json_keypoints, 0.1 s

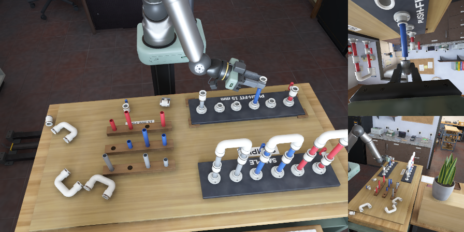R 472 343 154, 25 94 -25, -97 26 0, 23. Base. Camera 1077 13 803, -60 2 -80, 8 100 -4
{"arm": {"points": [442.7, 230.5, 184.6, 493.3, 337.3, 154.3, 451.5, 348.3, 154.2]}, "base": [0.0, 0.0, 0.000]}

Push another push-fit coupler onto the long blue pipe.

{"arm": {"points": [442.3, 229.2, 177.6, 481.7, 338.9, 147.3, 462.1, 344.0, 147.3]}, "base": [0.0, -0.2, 0.000]}
